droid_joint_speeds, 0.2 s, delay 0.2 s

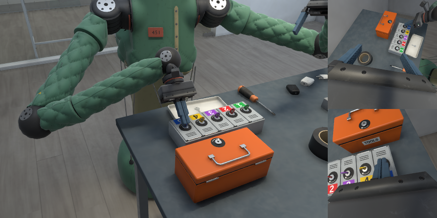R joints 56 35 -60 136 -153 101 66, 653 -47 84, 74 11 -66, 14 -99 0, 1. L joints 45 65 -6 125 -78 84 -20, 620 355 333, 45 -62 -65, -88 -41 -23, 110. Torso joints 513. Camera 1327 -269 606, -81 18 -56, 22 98 1

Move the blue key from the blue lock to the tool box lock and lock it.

[0.03, 0.01, -0.03, 0.00, 0.02, -0.03, 0.01, 1.00, -0.02, 0.00, 0.01, 0.00, 0.00, -0.01, -0.01, 0.00, 0.005]
